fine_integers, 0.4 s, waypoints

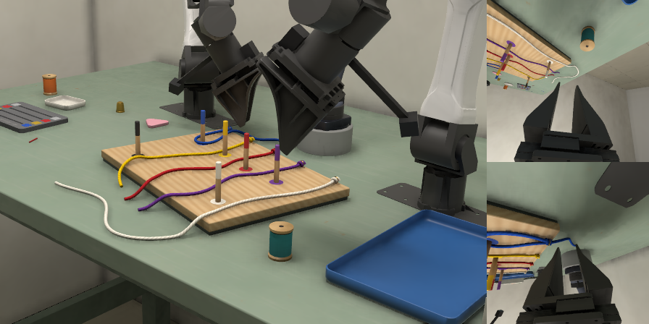R 93 -125 41, -33 47 -82, -82 -57 1, 28. L 336 259 145, 29 -54 -79, 88 48 -1, 28. Camera 954 884 433, -61 -71 -34, -76 65 2
9291,-12461,4124,-24435,12903,7721,2834,33627,25876,14475,12884,21811,-4533,2789

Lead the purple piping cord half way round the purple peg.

19504,-17791,10812,-19941,17148,6801,2834,37238,16152,11371,7553,23983,-2637,2789
